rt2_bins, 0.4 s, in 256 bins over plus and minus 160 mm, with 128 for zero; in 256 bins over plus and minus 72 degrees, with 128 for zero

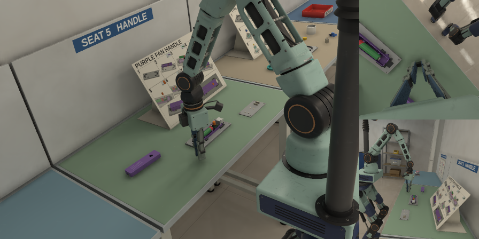R 432 -30 38, 0 0 -100, -87 49 0, 16. Base. Camera -246 725 785, 60 -61 -51, -76 -63 -14

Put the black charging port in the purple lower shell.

0 160 92 154 128 128 159 254 128 128 128
